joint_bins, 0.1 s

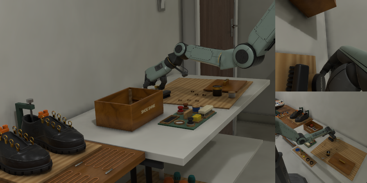R joints 60 31 65 23 -52 -79, 493 -621 46, 0 -56 -83, 100 0 1, 29, tips 20 23 149, 20 90 150, 8 52 86, -13 49 75. Torso joints 644. Base. Camera 939 1102 481, -20 -95 -24, -97 22 -5

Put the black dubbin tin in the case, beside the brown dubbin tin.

127 127 137 124 122 135 30 128 128 128 128 128 128 128 128 128 128 128 127 128 128 128 128
